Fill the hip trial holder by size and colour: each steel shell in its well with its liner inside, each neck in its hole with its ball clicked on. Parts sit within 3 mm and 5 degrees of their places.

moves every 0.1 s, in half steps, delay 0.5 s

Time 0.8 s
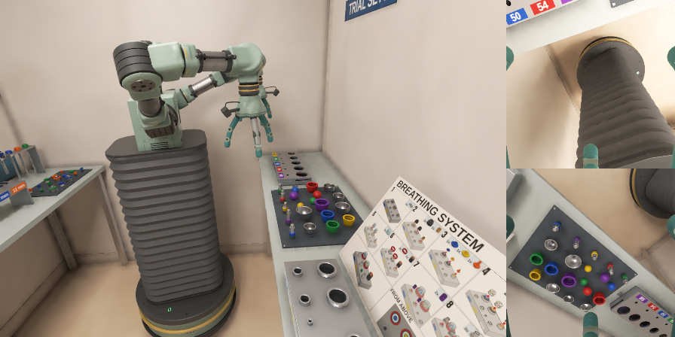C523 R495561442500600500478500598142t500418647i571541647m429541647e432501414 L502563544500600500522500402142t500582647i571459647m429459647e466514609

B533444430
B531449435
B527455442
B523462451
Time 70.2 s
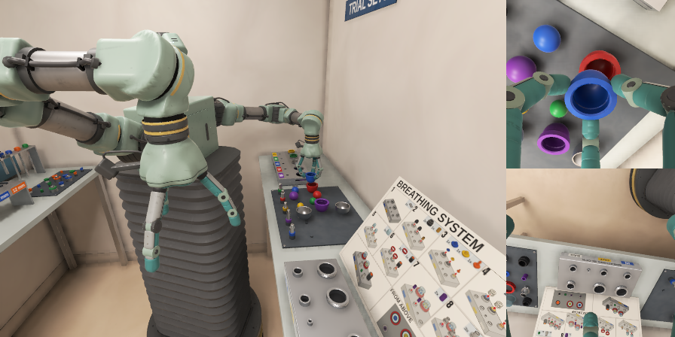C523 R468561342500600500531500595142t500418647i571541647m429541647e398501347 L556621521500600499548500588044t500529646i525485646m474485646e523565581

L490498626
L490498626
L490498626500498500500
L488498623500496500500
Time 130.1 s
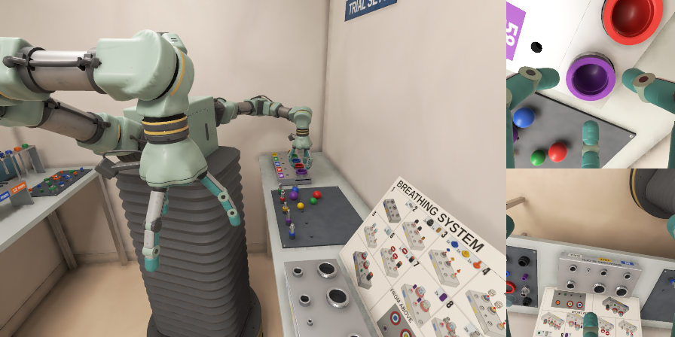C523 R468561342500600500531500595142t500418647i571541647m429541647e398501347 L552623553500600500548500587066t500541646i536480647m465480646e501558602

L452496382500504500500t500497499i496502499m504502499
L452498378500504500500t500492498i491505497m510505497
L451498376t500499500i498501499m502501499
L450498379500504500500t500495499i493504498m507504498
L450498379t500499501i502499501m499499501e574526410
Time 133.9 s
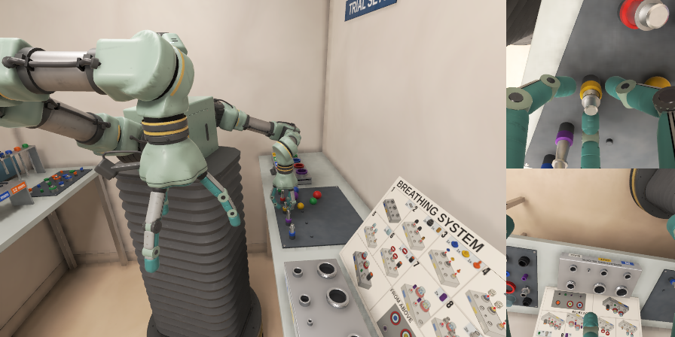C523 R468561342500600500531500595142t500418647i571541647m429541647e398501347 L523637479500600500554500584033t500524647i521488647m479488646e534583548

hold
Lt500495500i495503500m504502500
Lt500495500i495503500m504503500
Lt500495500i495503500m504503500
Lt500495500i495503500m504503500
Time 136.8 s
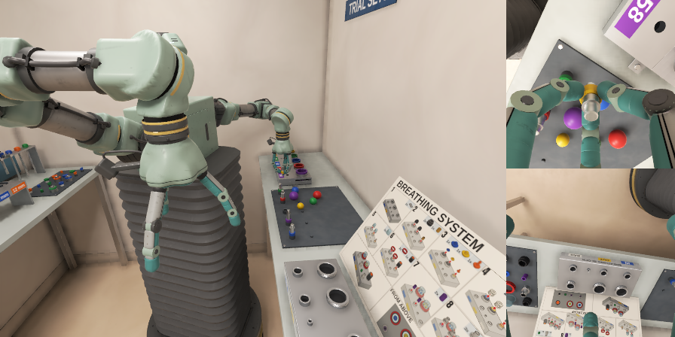C523 R468561342500600500531500595142t500418647i571541647m429541647e398501347 L527620533500600500539500592016t500516646i513492646m485492646e507562598

L506496628500490500500e427460521
L506498628502490499500e437468514
L506498625502490499500
L504498626502490499500
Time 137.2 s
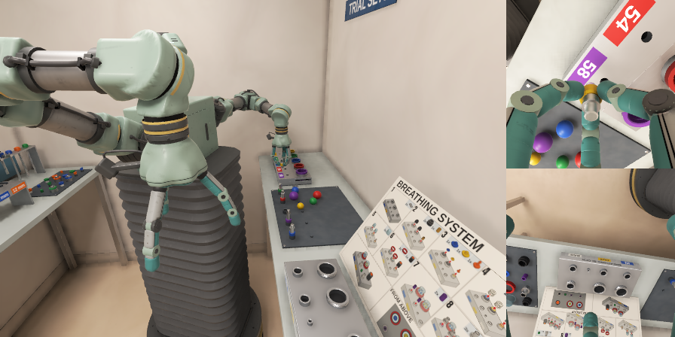C523 R468561342500600500531500595142t500418647i571541647m429541647e398501347 L528620556500600500534500594016t500516646i513492646m485492646e487551610

L506496628500490500500
L506498628500490500500
L506500628500492500500
L506500628502492499500
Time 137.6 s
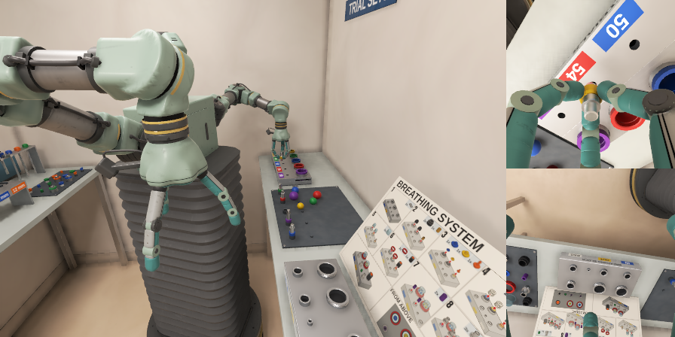C523 R468561342500600500531500595142t500418647i571541647m429541647e398501347 L529620579500600500528500596016t500516646i513492646m485492646e472542615

L505504623502490499500
L505514616502490499500
L503526593502492499500
L503536564502494499500
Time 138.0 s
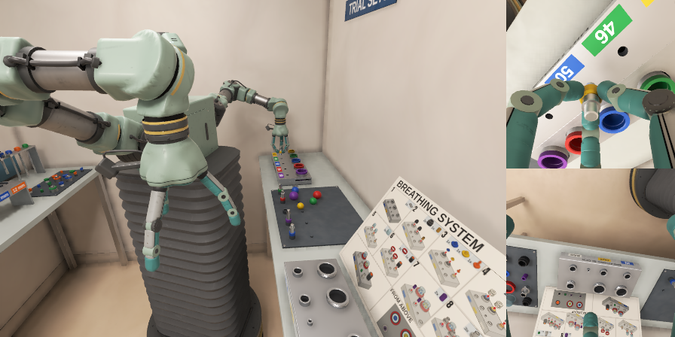C523 R468561342500600500531500595142t500418647i571541647m429541647e398501347 L530620603500600499522501598016t500516646i513492646m485492646e465538616

L499532534
L497518514
L498504504
L497498499
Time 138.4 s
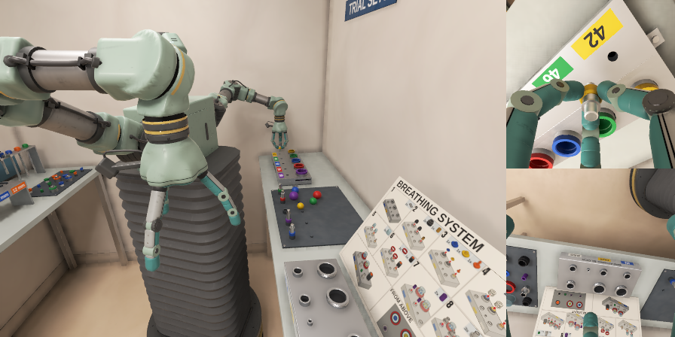C523 R468561342500600500531500595142t500418647i571541647m429541647e398501347 L531622625500600500516500599016t500516646i513492646m485492646e465537616

hold
hold
hold
hold
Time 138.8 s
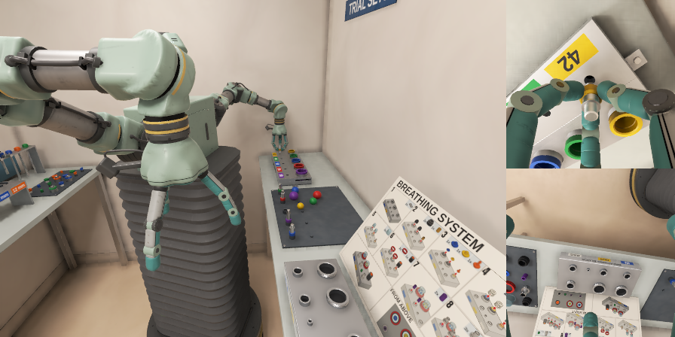C523 R468561342500600500531500595142t500418647i571541647m429541647e398501347 L532627631500600500514500599016t500516646i513492646m485492646e469540615

L498496497
hold
hold
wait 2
L496500501
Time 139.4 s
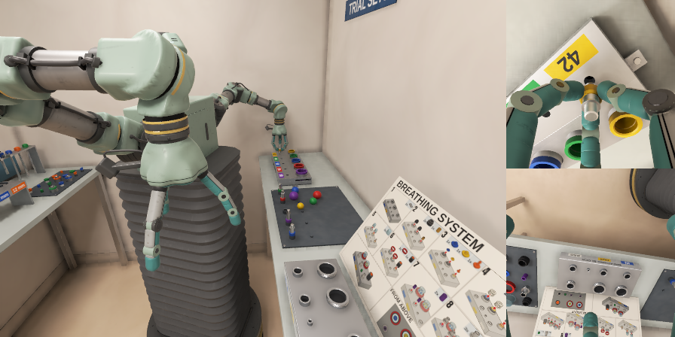C523 R468561342500600500531500595142t500418647i571541647m429541647e398501347 L532627631500600500514500599016t500516646i513492646m485492646e469540615

L496506501
L496510501
L497510499i483511489m519510488
L497510499
L497510499
L497510499
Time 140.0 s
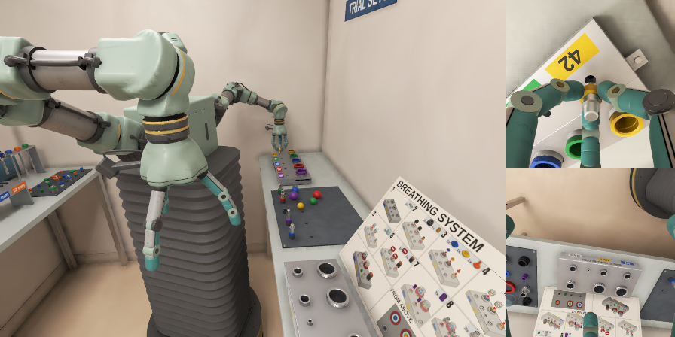C523 R468561342500600500531500595142t500418647i571541647m429541647e398501347 L532627631500600500514500599016t500516646i513492646m485492646e469540615

L497510499
L499510498
L499510498e506514501
hold
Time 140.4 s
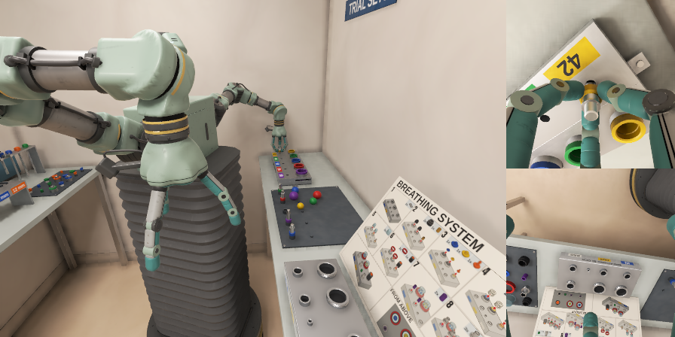C523 R468561342500600500531500595142t500418647i571541647m429541647e398501347 L531630631500600500514500599016t500516646i513492646m486492646e469541615

hold
hold
L497496499500500500500t500487493i483509490m517510490
Lt500494497i491505496m508505496
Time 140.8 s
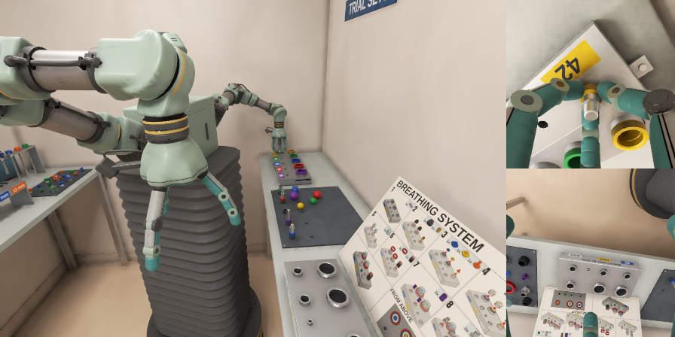C523 R468561342500600500531500595142t500418647i571541647m429541647e398501347 L531632631500600500514500599016t500516646i514492646m486491646e470541615

L497498499500502500500t500501500i500501500m501500500
L497498499500504500500t500501500i501499500m499499500
Lt500502500i503499500m498498500
L500498500500504500500t500503500i504498500m497498500
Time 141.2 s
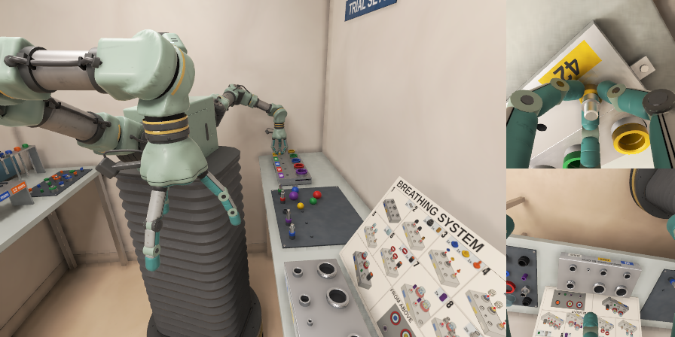C523 R468561342500600500531500595142t500418647i571541647m429541647e398501347 L531633631500600500514500599016t500516646i514492646m486491646e470543615

L500494500500504500500t500506500i507496500m495497500
L500476500500506500500i507496500m496498500
L497454495500506500500i504497500
L495436475500508500500i501499500
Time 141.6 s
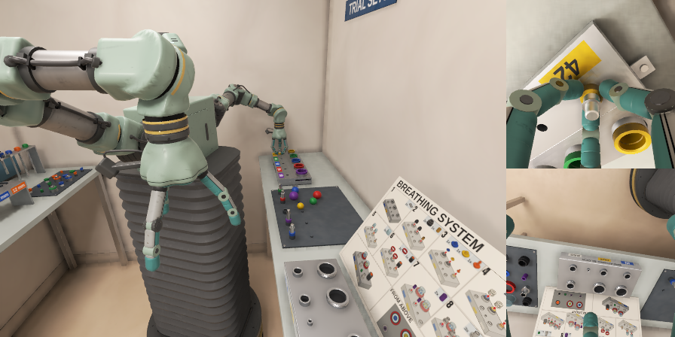C523 R468561342500600500531500595142t500418647i571541647m429541647e398501347 L531633631500600500516500599020t500518647i515492647m484491646e470543615

L492434447500510500500
L490450415500510500500
L488472391500512500500
L488488377500512500500
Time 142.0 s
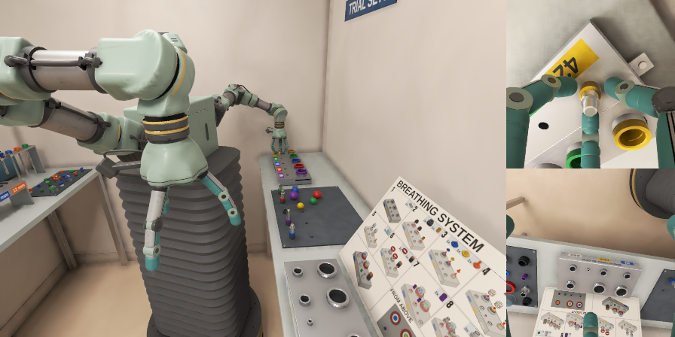C523 R468561342500600500531500595142t500418647i571541647m429541647e398501347 L532631631500600500518500598032t500524647i521488646m480488646e470542615

L488496374500512500500e498504501
L487498375498512501500
L488498377497512499500
L488498377497512499500
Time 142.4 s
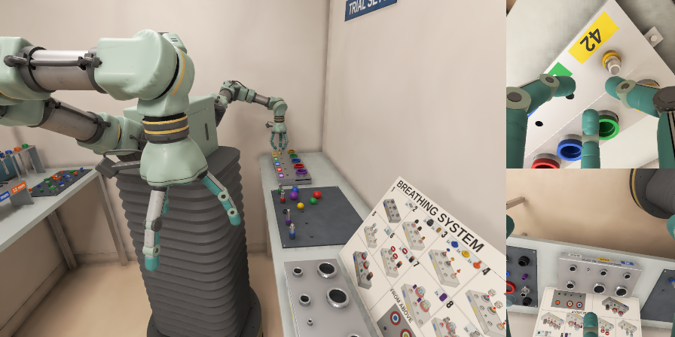C523 R468561342500600500531500595142t500418647i571541647m429541647e398501347 L531621621500600500524500597033t500524647i521488646m479488646e465538616

L487498375500510500500
L487498375500510500500
L487498375500512500500
L486498378498512501500
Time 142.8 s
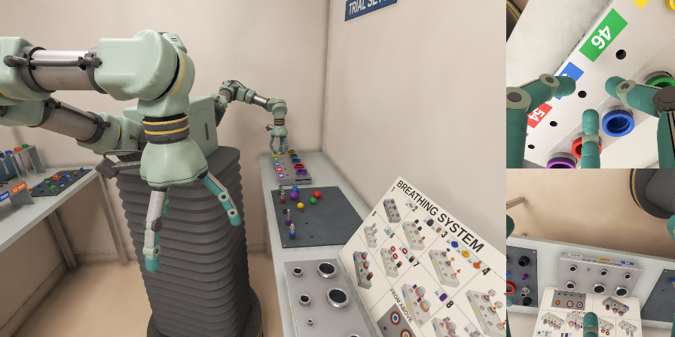C523 R468561342500600500531500595142t500418647i571541647m429541647e398501347 L529621598500600501532499595033t500524647i521488646m479488646e464537616

L486498378498512501500
L486498378498512501500
L487498375500512500500
L488498377500512500500
